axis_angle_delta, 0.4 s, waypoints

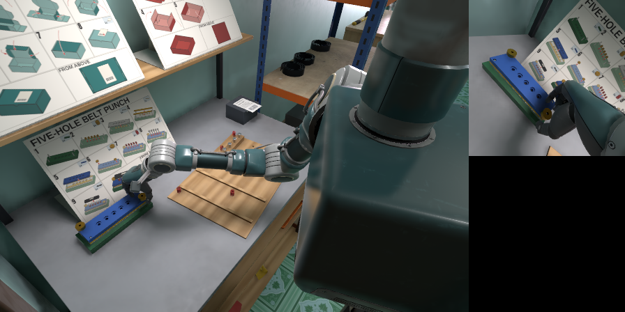R 572 -191 67, 2 1 -100, 100 -8 2, 28, tips 15 17 124, 15 77 125, 6 43 74, -10 40 66, -21 39 59. Base. Camera 141 264 736, 20 -73 -66, -96 -29 3

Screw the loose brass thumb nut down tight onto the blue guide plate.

position: -0.2 -0.7 -0.1; rotation: -0.77 0.64 -0.02 1.2; gripper: 1.2; thumb: 0.0 1.3 -0.1; index: 0.1 -1.4 -0.2; middle: 0.0 0.0 -0.2; ring: 0.0 0.0 -0.2; little: 0.0 0.0 -0.1
base: 0.0 0.0 0.0
